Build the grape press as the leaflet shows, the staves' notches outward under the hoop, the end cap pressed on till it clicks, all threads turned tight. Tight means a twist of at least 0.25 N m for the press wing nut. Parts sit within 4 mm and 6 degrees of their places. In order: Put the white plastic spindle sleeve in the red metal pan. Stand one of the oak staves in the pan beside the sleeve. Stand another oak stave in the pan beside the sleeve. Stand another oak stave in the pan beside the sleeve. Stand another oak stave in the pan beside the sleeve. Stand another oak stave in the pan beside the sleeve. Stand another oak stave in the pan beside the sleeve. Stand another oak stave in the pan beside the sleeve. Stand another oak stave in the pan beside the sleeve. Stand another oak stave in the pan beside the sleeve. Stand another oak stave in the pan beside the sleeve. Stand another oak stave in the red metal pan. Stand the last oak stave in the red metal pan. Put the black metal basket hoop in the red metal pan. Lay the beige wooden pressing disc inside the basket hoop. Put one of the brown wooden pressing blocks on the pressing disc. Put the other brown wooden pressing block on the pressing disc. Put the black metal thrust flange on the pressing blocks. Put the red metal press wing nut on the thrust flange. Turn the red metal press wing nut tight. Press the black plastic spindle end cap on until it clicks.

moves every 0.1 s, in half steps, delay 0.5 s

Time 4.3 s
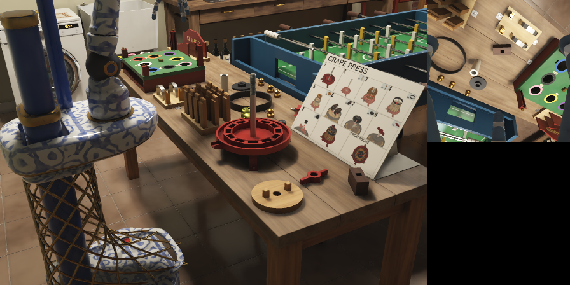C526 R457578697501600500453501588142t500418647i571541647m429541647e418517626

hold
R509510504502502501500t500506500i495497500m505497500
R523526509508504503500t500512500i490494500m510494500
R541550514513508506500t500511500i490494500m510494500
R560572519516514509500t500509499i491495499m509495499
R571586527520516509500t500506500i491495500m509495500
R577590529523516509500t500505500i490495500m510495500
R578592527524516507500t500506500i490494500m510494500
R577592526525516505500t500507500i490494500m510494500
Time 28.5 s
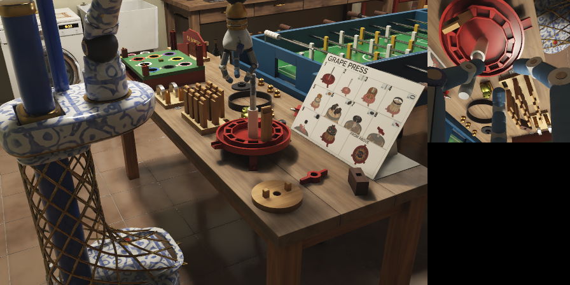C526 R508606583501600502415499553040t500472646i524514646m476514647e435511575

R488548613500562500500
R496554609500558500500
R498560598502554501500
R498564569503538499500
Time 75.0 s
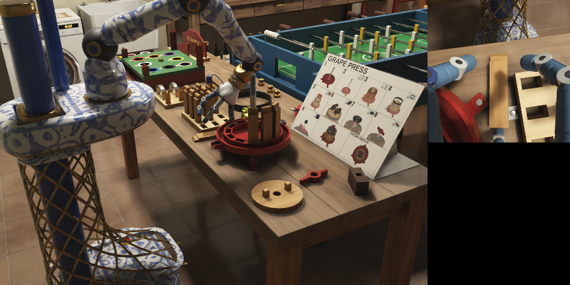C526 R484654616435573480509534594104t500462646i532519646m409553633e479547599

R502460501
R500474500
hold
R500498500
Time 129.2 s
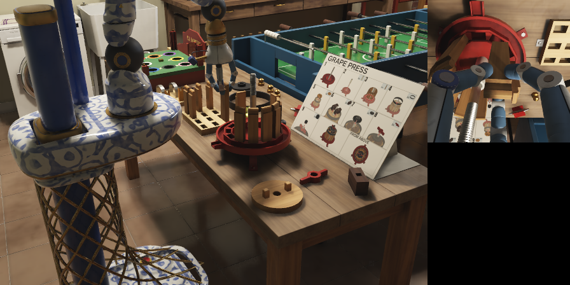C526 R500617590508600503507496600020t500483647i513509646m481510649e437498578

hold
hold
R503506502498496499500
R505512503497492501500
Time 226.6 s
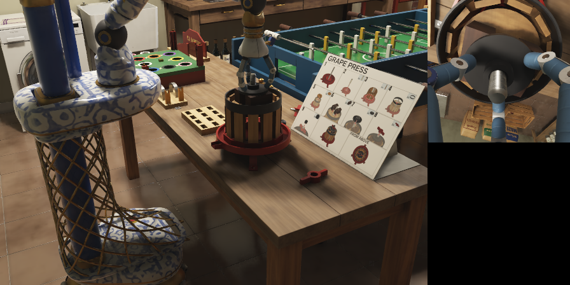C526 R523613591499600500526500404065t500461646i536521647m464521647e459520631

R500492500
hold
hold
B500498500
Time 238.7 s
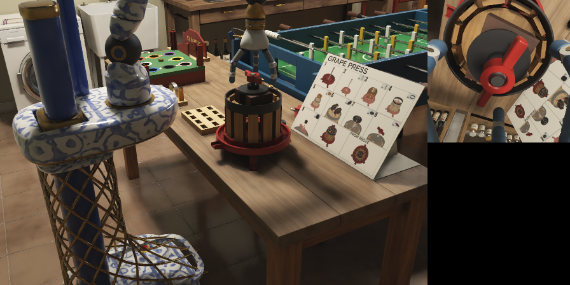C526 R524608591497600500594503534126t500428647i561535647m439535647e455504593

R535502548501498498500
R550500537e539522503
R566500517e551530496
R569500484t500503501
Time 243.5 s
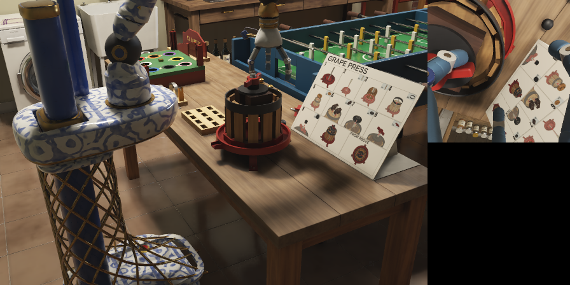C526 R539610607500600499592500540108t500455649i561535647m439535647e466509595

R438500462t500480490
R435500492t500496497
R443500516t500524508
R459500528t500540511
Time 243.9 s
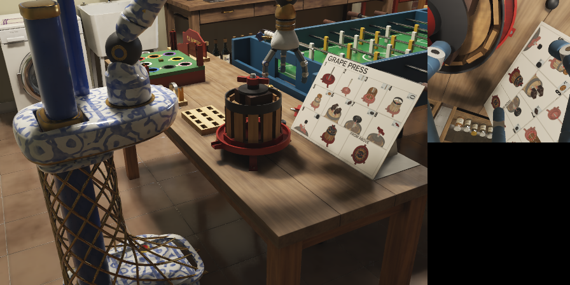C526 R548611596500600499592501540128t500425647i561535647m439535647e474514593

R470500526t500538509
R459496503t500534504
R444492483t500526501
R459494482t500503500
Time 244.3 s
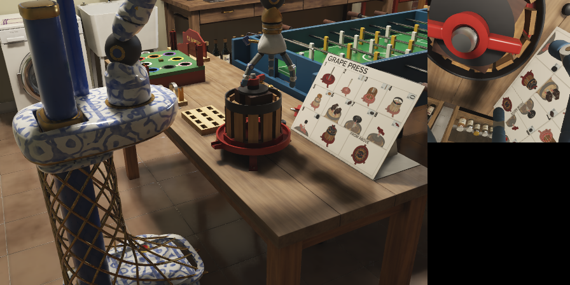C526 R536611590501600500591500541141t500405637i561535647m439535647e465509590

R486498493t500480499
Rt500473499
Rt500480498
Rt500501499i491495500m509495500
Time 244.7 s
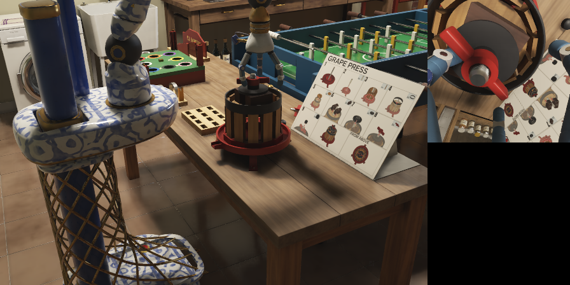C526 R527610593500600500591500541110t500452649i561535647m439535647e458505592

Rt500535499i478487502m522487502
Rt500533501i478487502m522487502
Rt500528500i480489501m519489501
Rt500520498i482490499m518490499
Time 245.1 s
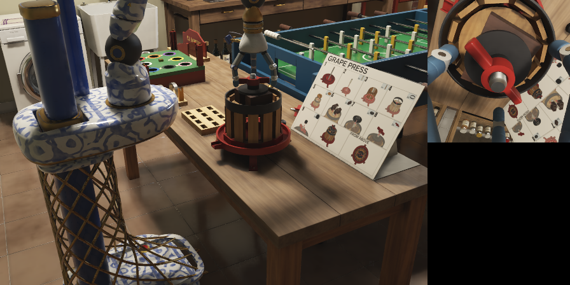C526 R523610591500600500591500541121t500436648i561535647m439535647e454503592

Ri483490499m517490499
Rt500512497i484491498m516491498
Rt500516495m512493499
Rt500519493i493496499m507496499
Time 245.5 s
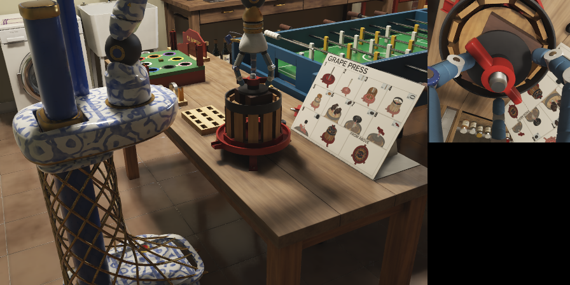C526 R523610591500600500591500541073t500463648i542524649m458524649e454503592

Rt500521492i489493497m507496498
Rt500522491m511493497
Rt500523490m514491495
Rt500523488m517488492
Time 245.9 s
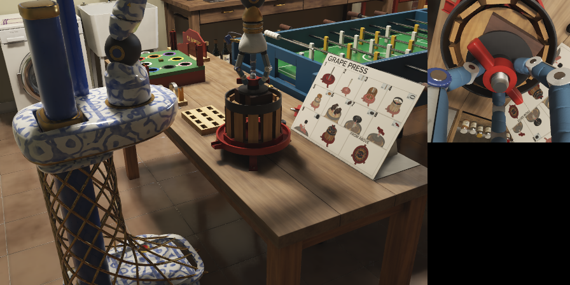C526 R523610591500600500591500541037t500475648i524514648m477513647e454503592

R505500503500504500500t500524487m519487490
R505500503500522500500t500524486m519486490
R507500505500542500500
R507500505498554499500
R507500505498560499500
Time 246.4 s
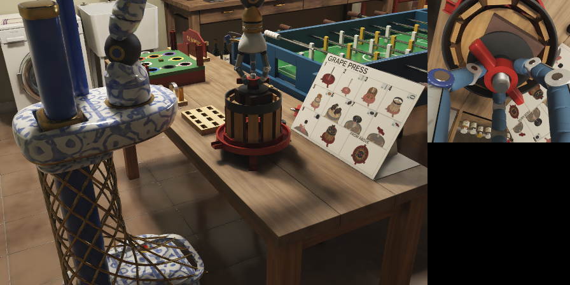C526 R523610591500600500591500541034t500478648i523515649m478513648e454503592

R507500505500564500500
R508500503500564500500
R508500503500562500500
R508500503499564502500
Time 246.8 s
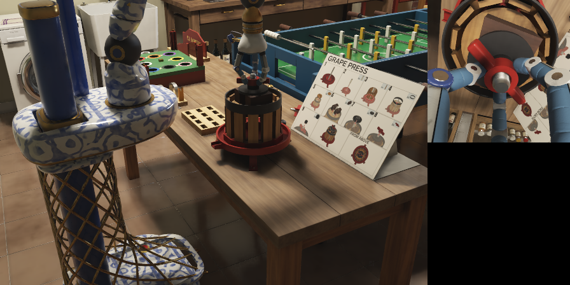C526 R523610591500600500598500521033t500478647i524514649m480513648e454503592

R508500503499564502500
R509500504500564500500
R511500502500564500500
R511500502500562500500t500503499m502495498
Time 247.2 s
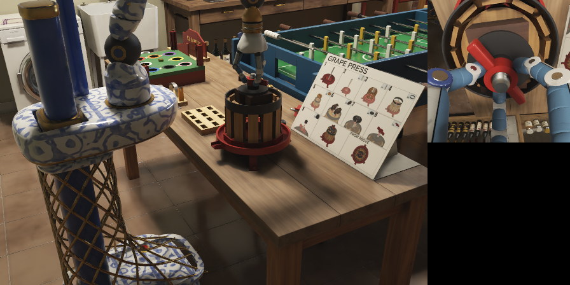C526 R523610591500600499597500475033t500477647i524513649m480513648e454503594

R512500504500560500500t500504499m501491497
R514500505500554500500t500506499m500488496
R515500506500536500500t500510498m500489497
Rt500513496m501494498
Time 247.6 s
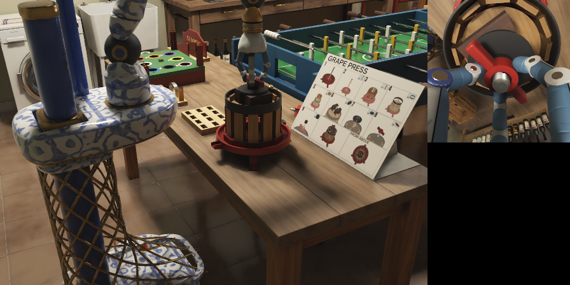C526 R522610591499600499575501434033t500478647i525513649m481514648e455503595

Rm502502501
hold
Rt500508497i487496497m499504502
Rt500503499i495499499m500500499
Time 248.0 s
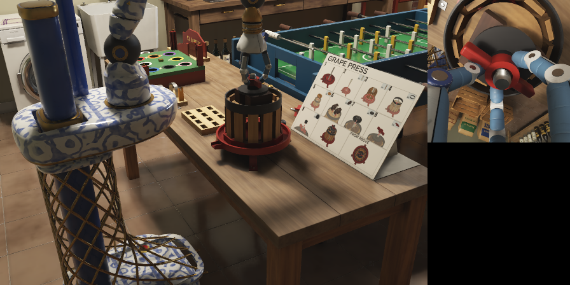C526 R521610590497600500546501411034t500476648i531508649m481505645e455503596

Rt500499500i501500500m499497499
Rt500499500i501501500m499497499
Rt500498500i501502500m498499500
Rt500498500i501502500m497501500
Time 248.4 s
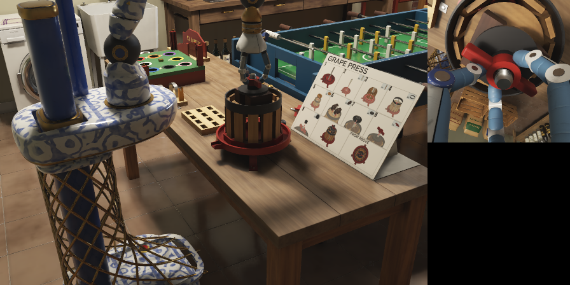C526 R521610591497600500544501410033t500478648i531509649m481505646e455503596

Rt500494499i502504499m495504500
Rt500488498i502507498m491510501
Rt500484498i502508498m489512501
Rt500484499i499505499m492510502
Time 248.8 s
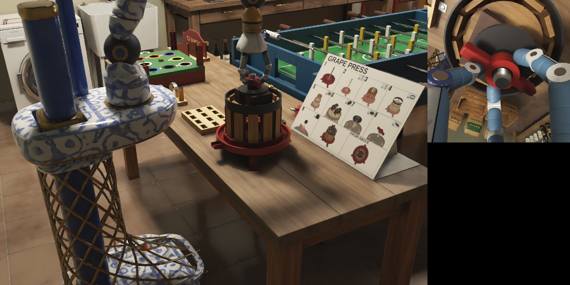C526 R521610590497600500543501410037t500475648i533509649m480503645e455504596

Rt500484500i498503499m496507501
Rt500485501
R515496517t500485501i498500499
Rt500485502
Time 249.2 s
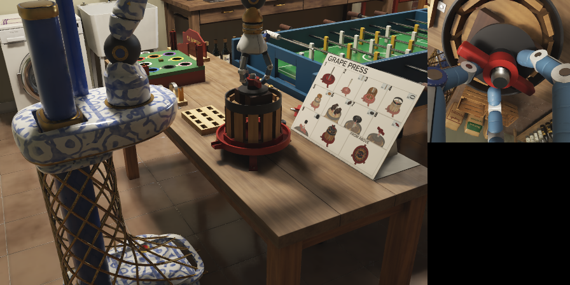C526 R522610589497600500543501410046t500471646i535514648m474509645e455504596

hold
Rt500486503
Rt500486503
R513494516t500492502i499500500
